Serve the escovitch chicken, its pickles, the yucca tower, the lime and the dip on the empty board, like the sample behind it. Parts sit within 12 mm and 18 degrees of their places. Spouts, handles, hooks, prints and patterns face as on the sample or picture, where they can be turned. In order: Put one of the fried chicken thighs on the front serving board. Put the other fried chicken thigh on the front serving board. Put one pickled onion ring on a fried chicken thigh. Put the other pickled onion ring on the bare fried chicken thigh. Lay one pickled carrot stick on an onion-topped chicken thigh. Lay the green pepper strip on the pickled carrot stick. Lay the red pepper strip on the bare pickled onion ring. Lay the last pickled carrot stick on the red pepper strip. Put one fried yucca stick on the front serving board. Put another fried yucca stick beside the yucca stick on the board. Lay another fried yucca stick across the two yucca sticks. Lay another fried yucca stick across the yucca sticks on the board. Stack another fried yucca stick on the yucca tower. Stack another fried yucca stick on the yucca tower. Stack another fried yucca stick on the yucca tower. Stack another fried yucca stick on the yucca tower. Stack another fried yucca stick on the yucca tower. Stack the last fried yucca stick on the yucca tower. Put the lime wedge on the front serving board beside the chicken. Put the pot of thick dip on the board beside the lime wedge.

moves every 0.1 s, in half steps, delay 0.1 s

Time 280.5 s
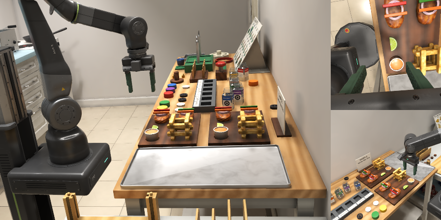C520 R469600582500600500598500481075e392496557

hold
R501502498
hold
hold
hold
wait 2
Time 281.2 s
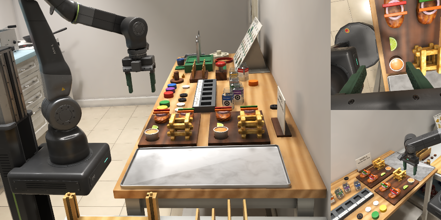C520 R469601582500600500598500481075e393496557

hold
hold
hold
hold
